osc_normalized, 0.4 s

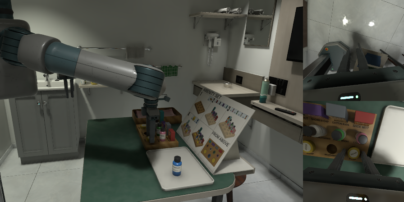R 576 -283 42, 0 0 -100, -38 -93 0, 57. L 380 376 132, 0 0 -100, 100 4 0, 22. Base. Camera -17 -1094 525, 57 77 -28, 81 -59 2

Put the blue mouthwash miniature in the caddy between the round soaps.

[-0.038, -0.083, 0.192, 0.000, 0.000, 0.000, 0.11, 0.000, 0.000, 0.000, 0.000, 0.000, 0.000, 0.66, 0.000, 0.000, 0.000]
